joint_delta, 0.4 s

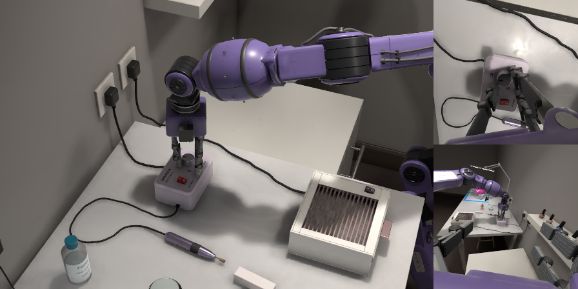R joints 62 50 24 129 -75 79 -6, 489 -96 1162, 28 93 -23, 95 -30 -3, 128. L joints -55 137 61 58 -59 69 -69, 647 488 837, 0 0 -100, -92 -39 0, 31. Torso joints 330. Camera 172 1503 1932, 27 -68 -68, -93 -37 0

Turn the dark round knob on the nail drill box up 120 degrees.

R500500499499500500499500 L489511506483503502352489
